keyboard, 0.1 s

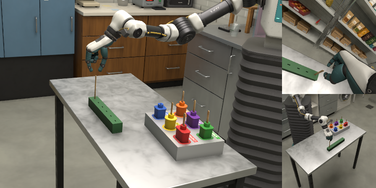R -150 469 1457, -3 100 -1, -95 -3 -32, 11, tips 15 28 124, 16 65 126, 6 44 74, -9 40 65, -21 39 60. Base. Camera 641, 3 36 93, 100 -7 0

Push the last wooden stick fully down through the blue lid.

> f5 s1
